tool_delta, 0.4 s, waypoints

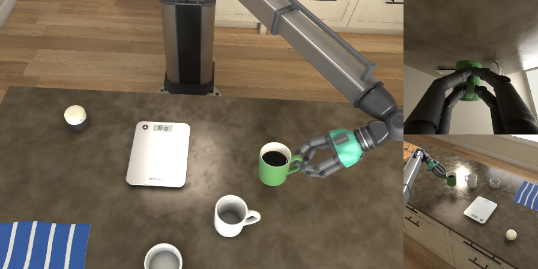R 270 783 441, -79 60 -9, 11 0 -99, 0, tips 19 -3 145, 18 6 145, -18 3 144, -18 -5 146. Camera 893, 1 83 56, 100 -1 0

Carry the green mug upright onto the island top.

R467486540490499492500t500527482i500462472m500467474r500536473
